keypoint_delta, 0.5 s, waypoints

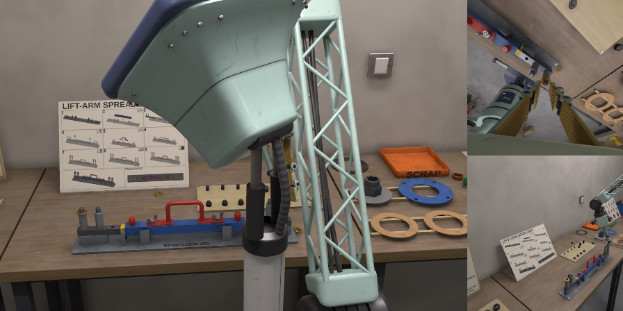R 143 740 1325, 22 92 -32, 82 0 57, 25. Base. Camera 869, 0 42 91, 100 0 0

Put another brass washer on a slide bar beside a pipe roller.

R501501499486500493510500509 B500500500
